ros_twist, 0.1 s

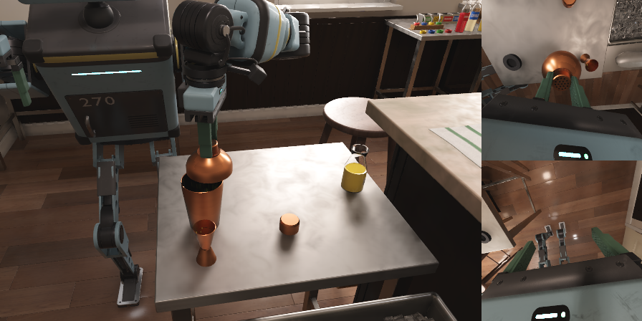R 390 -187 236, 0 0 -100, 0 -100 0, 110. L 563 219 195, 1 0 -100, 94 -34 1, 33. Base. Camera 1135 167 535, -82 16 -55, 19 98 1

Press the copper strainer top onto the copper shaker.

right_twist: {linear: {x: 0.000, y: 0.000, z: 0.000}, angular: {x: 0.00, y: 0.00, z: 0.00}}
right_gripper: {position: 0.110}
left_twist: {linear: {x: 0.000, y: 0.000, z: 0.000}, angular: {x: 0.00, y: 0.00, z: 0.00}}
left_gripper: {position: 0.000}
cmd_vel: {linear: {x: 0.000, y: 0.000}, angular: {z: 0.00}}
